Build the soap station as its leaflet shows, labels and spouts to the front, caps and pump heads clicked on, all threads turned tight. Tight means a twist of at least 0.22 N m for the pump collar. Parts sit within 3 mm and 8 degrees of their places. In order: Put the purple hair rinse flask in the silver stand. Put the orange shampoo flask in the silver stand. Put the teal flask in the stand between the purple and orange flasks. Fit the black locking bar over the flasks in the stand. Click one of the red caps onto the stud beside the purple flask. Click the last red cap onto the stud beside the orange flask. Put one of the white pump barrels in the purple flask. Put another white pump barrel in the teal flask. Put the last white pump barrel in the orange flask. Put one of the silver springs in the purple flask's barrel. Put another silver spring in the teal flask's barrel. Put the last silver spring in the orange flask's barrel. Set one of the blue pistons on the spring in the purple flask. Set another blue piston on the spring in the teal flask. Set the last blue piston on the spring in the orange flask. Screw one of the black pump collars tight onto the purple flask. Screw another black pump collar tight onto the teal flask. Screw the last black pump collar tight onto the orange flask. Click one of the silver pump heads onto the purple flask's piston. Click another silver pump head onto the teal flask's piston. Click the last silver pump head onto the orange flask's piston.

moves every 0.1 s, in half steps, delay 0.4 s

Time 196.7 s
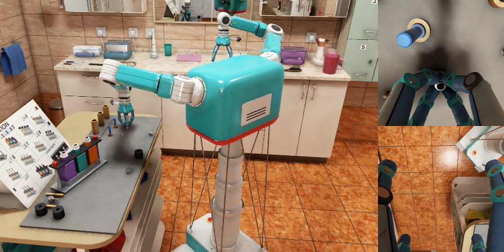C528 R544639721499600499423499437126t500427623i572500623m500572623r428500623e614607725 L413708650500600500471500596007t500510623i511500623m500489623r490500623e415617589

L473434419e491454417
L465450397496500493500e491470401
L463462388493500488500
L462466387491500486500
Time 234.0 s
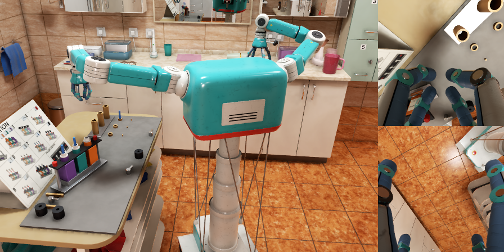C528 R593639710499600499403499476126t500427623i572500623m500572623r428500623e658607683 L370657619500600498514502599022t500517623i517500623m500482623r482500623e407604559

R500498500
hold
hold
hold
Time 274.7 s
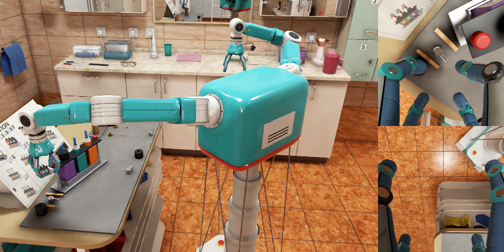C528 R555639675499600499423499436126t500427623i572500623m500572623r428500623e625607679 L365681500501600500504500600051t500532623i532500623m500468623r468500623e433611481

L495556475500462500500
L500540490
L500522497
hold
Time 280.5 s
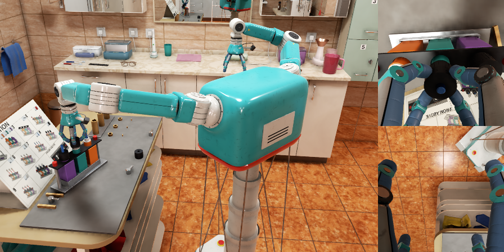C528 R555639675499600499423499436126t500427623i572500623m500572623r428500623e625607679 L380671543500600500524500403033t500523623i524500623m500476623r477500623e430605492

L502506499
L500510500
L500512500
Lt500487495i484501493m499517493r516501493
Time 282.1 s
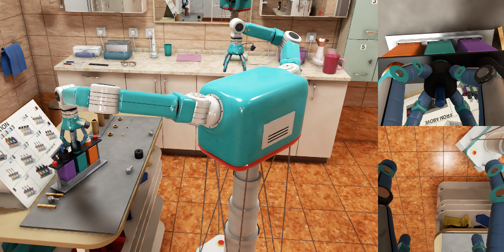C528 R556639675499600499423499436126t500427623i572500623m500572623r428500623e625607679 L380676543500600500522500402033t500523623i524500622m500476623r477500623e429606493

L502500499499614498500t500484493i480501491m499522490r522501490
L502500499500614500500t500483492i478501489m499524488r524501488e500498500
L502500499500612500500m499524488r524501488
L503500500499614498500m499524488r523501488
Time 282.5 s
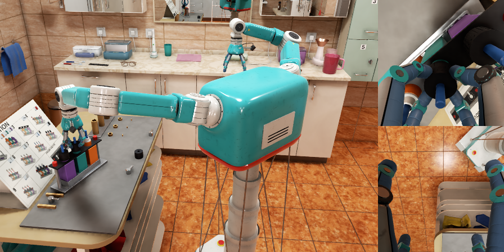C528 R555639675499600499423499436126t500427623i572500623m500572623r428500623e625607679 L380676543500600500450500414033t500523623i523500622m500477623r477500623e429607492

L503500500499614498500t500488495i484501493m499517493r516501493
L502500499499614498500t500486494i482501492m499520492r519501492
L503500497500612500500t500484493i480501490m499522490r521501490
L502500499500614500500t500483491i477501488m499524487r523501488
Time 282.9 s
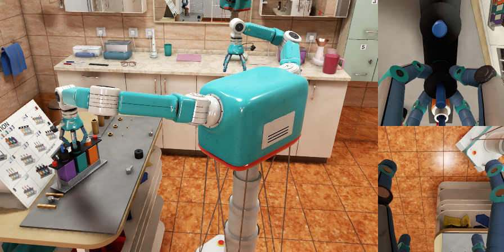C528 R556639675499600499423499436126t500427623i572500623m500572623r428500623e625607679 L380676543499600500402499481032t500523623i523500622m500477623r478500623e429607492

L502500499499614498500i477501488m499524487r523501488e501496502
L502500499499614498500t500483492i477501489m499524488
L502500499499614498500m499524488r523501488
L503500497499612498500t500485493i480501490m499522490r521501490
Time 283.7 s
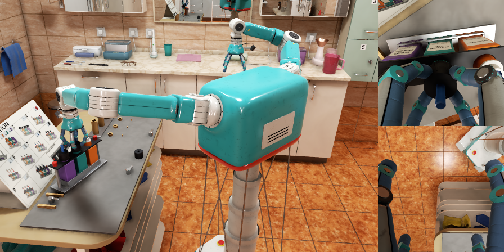C528 R556639675499600499423499436126t500427623i572500623m500572623r428500623e625607679 L380676543500600499495501600032t500522623i523500622m500477623r478500623e429608492

L502500499499614498500e501496502
L502500499499614498500
L502500499499614498500
L500500497500588500500t500491496i488500495m499513495r512500495
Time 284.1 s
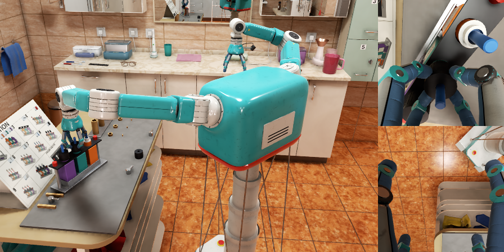C528 R556639675499600499423499436126t500427623i572500623m500572623r428500623e625607679 L380676543500600500572500569032t500522623i523500622m500477623r478500623e429610491

L502500499500544500500t500501500i499500500m500501500r501500500
Lt500502500i501500500m500499500r499500500
Lt500503500i502500500m500498500r498500500
Lt500503500i503500500m500497500r497500500
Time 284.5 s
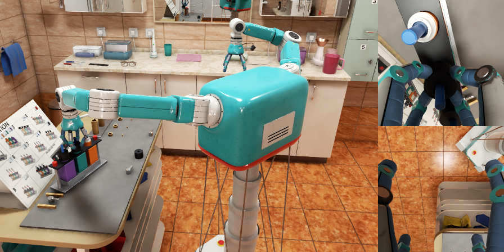C528 R556639675499600499423499436126t500427623i572500623m500572623r428500623e625607679 L380677543500600500600500494032t500522623i523500622m500477623r478500623e428610491

Lt500503500i503500500m500497500r497500500
hold
L500496500i501500500r498500500
Lt500501500m500499500r498500500
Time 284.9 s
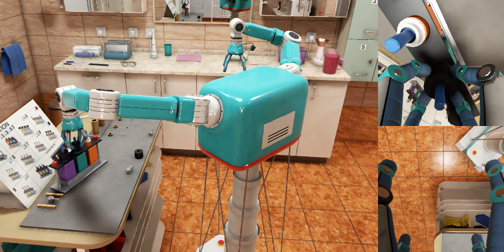C528 R555639675499600499423499436126t500427623i572500623m500572623r428500623e625607679 L380677543499600500598501483038t500525623i526500622m500474623r475500623e428610491

Li501500500
L502494499500490500500i501500501
L502490499500470500500t500501500
L502488499501444502500
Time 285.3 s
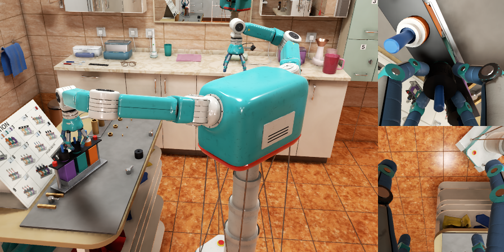C528 R555639675499600499423499436126t500427623i572500623m500572623r428500623e625607679 L380677543500600500599500483043t500528623i528500622m500472623r472500623e428610491

L500488497501414502500
L500492497501396502500
L500494500501390502500
L500496500500390500500e501492504
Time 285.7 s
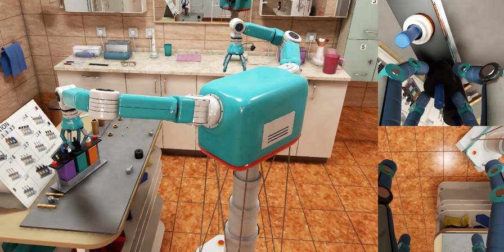C528 R555639675499600499423499436126t500427623i572500623m500572623r428500623e625607679 L380676543500600499600500499044t500529623i529500623m500471623r471500623e428610491

L502498499500390500500
L502498499501388502500
L502498499501388502500
L502496499501390502500
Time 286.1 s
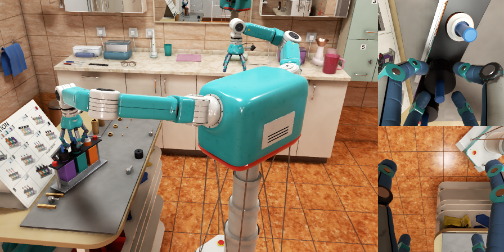C528 R555639675499600499423499436126t500427623i572500623m500572623r428500623e625607679 L380675543499600500573501568044t500529623i529500623m500471623r471500623e429609491

L502496499501390502500
L500496500500390500500
L500498500500390500500
L502498499500390503500e501490504
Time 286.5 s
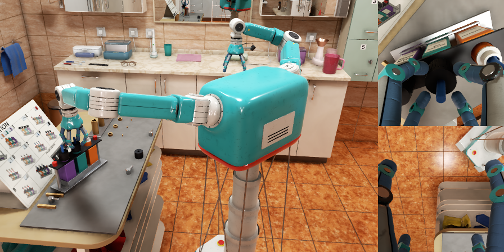C528 R555639675499600499423499436126t500427623i572500623m500572623r428500623e625607679 L380675543500600500498500600044t500529623i529500623m500471623r471500623e429608491

L502498499500388503500
L502496499501388502500
L500498497501390502500
L500498497500390500500
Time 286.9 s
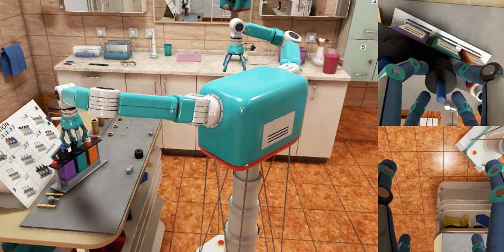C528 R555639675499600499423499436126t500427623i572500623m500572623r428500623e625607679 L380675543500600500425500566044t500529623i529500623m500471623r471500623e429608492

L502498499500390500500
L502496499501390502500
L502496499501390502500
L500496500501388502500e501492504
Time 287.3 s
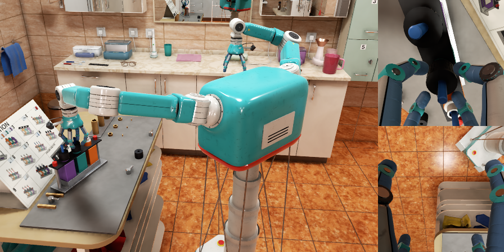C528 R555639675499600499423499436126t500427623i572500623m500572623r428500623e625607679 L380675543499600500401499489044t500529623i529500623m500471623r471500623e429607492

L500498500501390502500
L500500500501390502500
L502504499500390500500
L502506499500402500500t500496500i494500500m500506500r505500500
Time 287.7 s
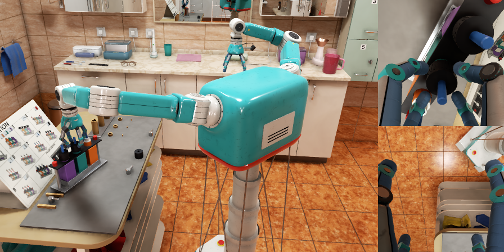C528 R555639675499600499423499436126t500427623i572500623m500572623r428500623e625607679 L380675543500600500441500419044t500529623i529500623m500471623r471500623e429607492

L502506499500428500500
L502504499500458500500t500496500r505500500
Lt500496501i494500500m500506500r505500500
Lt500498499i495500498m500505498r505500498
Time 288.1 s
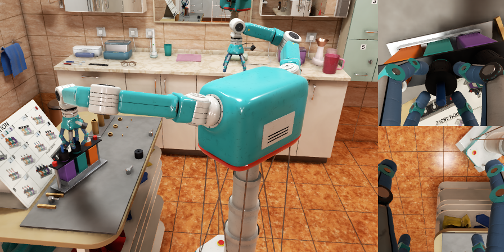C528 R555639675499600499423499436126t500427623i572500623m500572623r428500623e625607679 L380676543500600500519500402044t500529623i529500623m500471623r471500623e429606493

L500500497t500491497i485500494m500515494r514500494
L500500497500500500500t500485493i477500488m500523488r523500489
Lt500483492i476500487m500525487r525500487
Lt500486493i480500490m500520490r521500490
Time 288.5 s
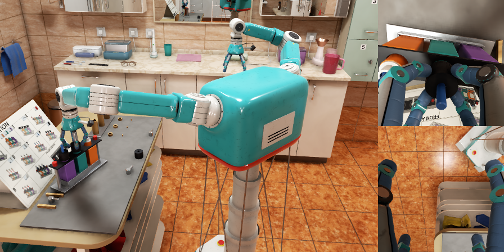C528 R556639675499600499423499436126t500427623i572500623m500572623r428500623e625607679 L380676543500600500544500410036t500525624i524500624m500476624r475500624e429607493

Lt500489495i485500493m500516493r518500492
L502498499500526500500
L502498499500572500500
L502498499500606500500
L502498499499614498500e500500500
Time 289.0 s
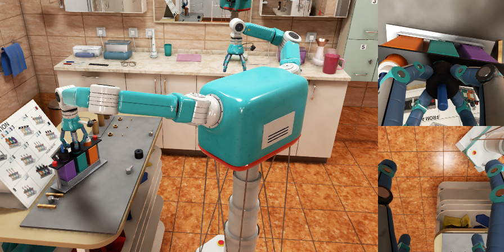C528 R555639675499600499423499436126t500427623i572500623m500572623r428500623e625607679 L380677543500600499544500410033t500524623i522500623m500478623r476500623e429607493

L502498499499616498500
L502498499500618497500
L500498497500618497500
L500498497500616500500
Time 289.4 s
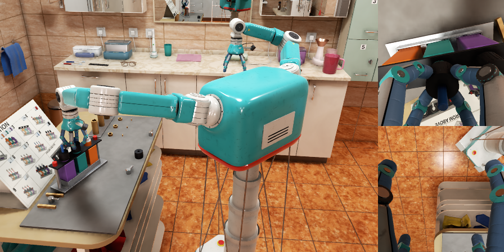C528 R556639675499600499423499436126t500427623i572500623m500572623r428500623e625607679 L380677543499600500499500400033t500525623i522500623m500478623r476500623e429607492

L502498499500618500500e500498500
L502498499499618498500
L500500500499616498500
L500500500500618500500
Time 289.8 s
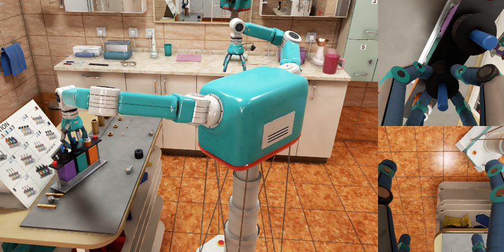C528 R555639675499600499423499436126t500427623i572500623m500572623r428500623e625607679 L380677543500600500423500437033t500525623i522500623m500478623r476500623e429608492

L502498499500616500500t500488495i483501492m499517492r518501492
L502500499499618498500i484501493m499516493r517501493
L502500499499618498500i484501493m499515493r517501493e500498503
L502500499499618498500i484501493m499516493r517501493
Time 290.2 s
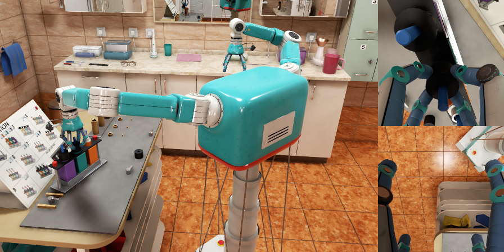C528 R555639675499600499423499436126t500427623i572500623m500572623r428500623e626607679 L380677543500600500402500519033t500525622i523500623m500478623r476500623e429608492

L502498499499618498500t500487495i482501492m499518492r520501492
L502500499499616498500t500489495i484501493m499516493r517501493
L502500499500616500500t500487495i482501492m499518492r520501492
L502500499500616500500t500485493i480502490m499520490r522501489
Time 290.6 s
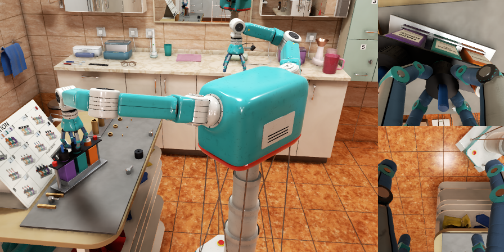C528 R555639675499600499423499436126t500427623i572500623m500572623r428500623e625607679 L380677543500600500452500587033t500525622i523500623m500478623r476500623e429609492

L502500499499618498500t500484493i477502489m499523489r524502488
L502500499499618498500i477502489m499523489r524502488
L502500499499618498500i477502489m499522489r524502489e502500499
L503500497499618498500i478502489m499522489r524502488
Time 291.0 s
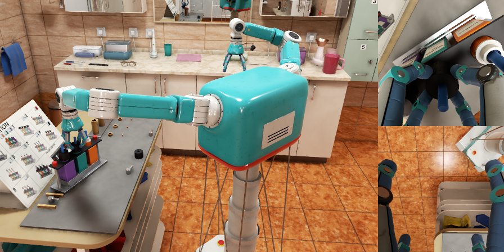C528 R555639675499600499423499436126t500427623i572500623m500572623r428500623e625607679 L380677543499600500537501593033t500524622i523500623m500478623r476500623e428609491

L502498499499590498500t500492496i488501495m499512495r513501495
L502498499500542500500t500501500i499500500m500501500r501500500
L502498499500512500500t500501500i501500500m500499500r499500500
Lt500502500i503500500m500497500r498500500
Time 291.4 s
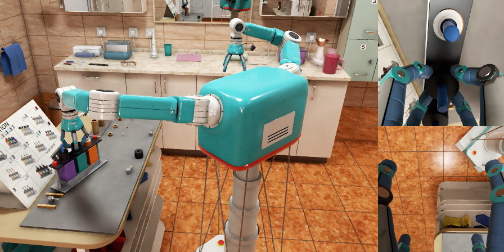C528 R555639675499600499423499436126t500427623i572500623m500572623r428500623e625607679 L380677543499600500595501531033t500524622i522500622m500478623r476500623e428610491

Lt500502500r498500500
Lt500502500i502500500m500498500
Lt500501500m500499500
Lt500499500
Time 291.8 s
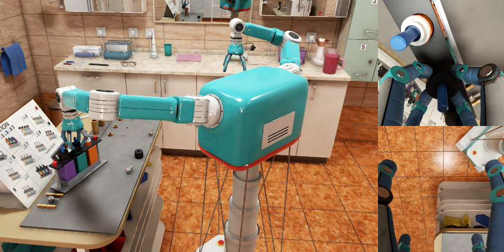C528 R555639675499600499423499436126t500427623i572500623m500572623r428500623e625607679 L380677543499600500599501490036t500526623i524500623m500476623r474500623e428610491

Lt500499500
hold
L500494497500490500500
L500490497500470500500
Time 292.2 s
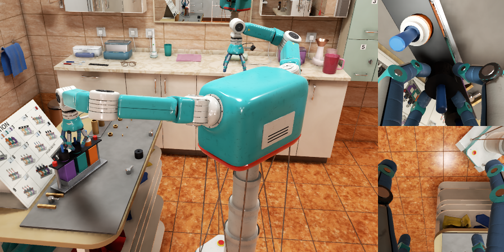C528 R555639675499600499423499436126t500427623i572500623m500572623r428500623e625607679 L380677543500600499599500490040t500527623i526500623m500474623r473500623e428611491

L502488499501442502500
L502488499501412502500
L502492499501394502500e501490502
L500496500501386502500
L500496500501384502500
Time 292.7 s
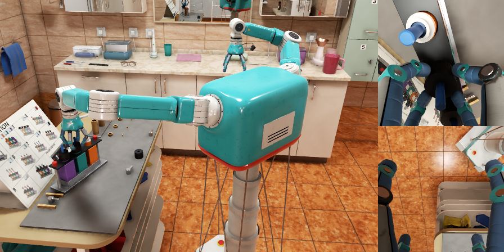C528 R555639675499600499423499436126t500427623i572500623m500572623r428500623e625607679 L380676543500600499600500506040t500527623i526500623m500474623r472500623e428610491

L502498499500386500500t500501500i502500500m500498500r499500500
L502498499500384500500m500497500
L502498499501384502500i502500500
L502496499501386502500t500501500r499500500
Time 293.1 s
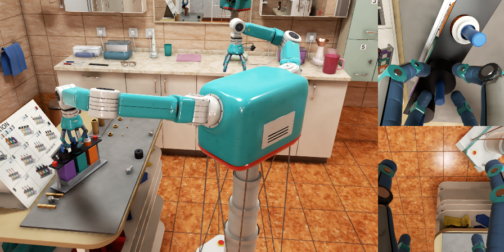C528 R555639675499600499423499436126t500427623i572500623m500572623r428500623e625607679 L380675543499600500566501575040t500527623i526500623m500474623r472500623e429609491

L500496497501386502500i501500500e501492502
L502496499501386502500t500501501
L502496499498384501500
L502500499500384500500
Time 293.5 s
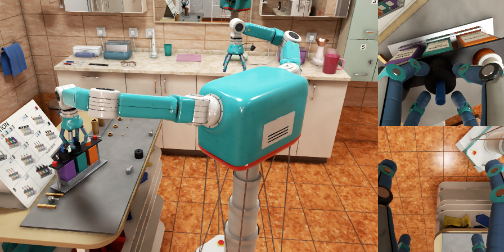C528 R555639675499600499423499436126t500427623i572500623m500572623r428500623e625607679 L380676543500600500485500599043t500528623i528500623m500471623r472500623e429609491

L500504500501386502500
L500506497501400502500t500494500i495500500m500505500r505500500
L502506499500428500500
L502504499500458500500t500494500r505500500
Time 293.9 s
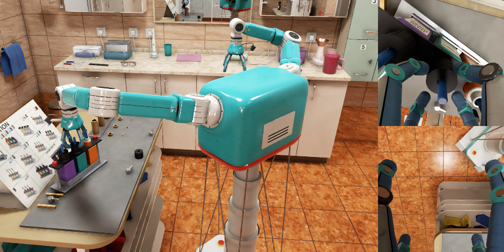C528 R556639675499600499423499436126t500427623i572500623m500572623r428500623e625607679 L380675543500600500415500553045t500529623i529500623m500471623r471500623e429608492

L502502499500484500500t500494500i495500500m500505500r505500500
L502500499500520500500t500499500i499500500m500501500r505500500
L502500499499568498500t500493497i491500497m500509497r509500497e501498502
L502500499499600498500t500486494i482500492m500518492r518500492
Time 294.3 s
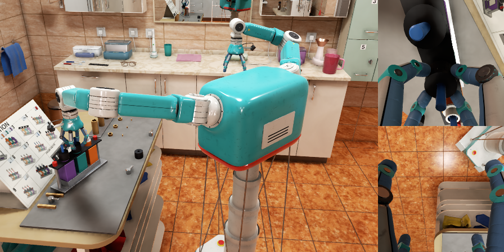C528 R555639675499600499423499436126t500427623i572500623m500572623r428500623e625607679 L380677543500600500400500491037t500525624i525500623m500474623r475500623e429608492

L502500499499612498500t500481490i475500487m500525487r525500486
L500500497500612500500t500485493i479500490m500521490r520500490
L500500497500610500500t500488495i483500493m500517493r516500493
L502498499499610498500t500487494i482500492m500518492r517500492e502500499
